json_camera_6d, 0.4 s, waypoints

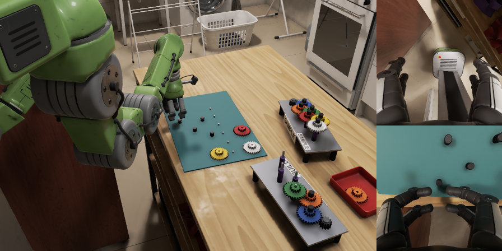R -50 -37 1237, 4 80 60, 32 56 -76, 23, tips 18 -19 131, 18 19 131, -18 19 131, -18 -20 131. L -342 -16 1123, 4 80 61, 90 24 -37, 126, tips 18 74 147, 18 -74 147, -18 -74 147, -18 74 147. Base. Camera 762, -4 -79 -61
{"right": {"position": [-0.050, -0.037, 1.237], "rotation": [0.948, -0.222, 0.230, 0.317, 0.563, -0.763], "gripper": 0.023, "thumb": [0.018, -0.019, 0.131], "index": [0.018, 0.019, 0.131], "middle": [-0.018, 0.019, 0.131], "ring": [-0.018, -0.020, 0.131]}, "left": {"position": [-0.342, -0.016, 1.123], "rotation": [0.442, -0.556, 0.704, 0.896, 0.242, -0.372], "gripper": 0.126, "thumb": [0.018, 0.074, 0.147], "index": [0.018, -0.074, 0.147], "middle": [-0.018, -0.074, 0.147], "ring": [-0.018, 0.074, 0.147]}, "base": [0.000, 0.000, 0.000]}

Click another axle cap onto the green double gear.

{"right": {"position": [-0.047, -0.013, 1.255], "rotation": [0.948, -0.222, 0.229, 0.316, 0.566, -0.761], "gripper": 0.022, "thumb": [0.018, -0.018, 0.131], "index": [0.018, 0.018, 0.131], "middle": [-0.018, 0.018, 0.131], "ring": [-0.018, -0.018, 0.131]}, "left": {"position": [-0.342, -0.016, 1.123], "rotation": [0.442, -0.556, 0.704, 0.896, 0.242, -0.372], "gripper": 0.126, "thumb": [0.018, 0.074, 0.147], "index": [0.018, -0.074, 0.147], "middle": [-0.018, -0.074, 0.147], "ring": [-0.018, 0.074, 0.147]}, "base": [0.000, 0.000, 0.000]}
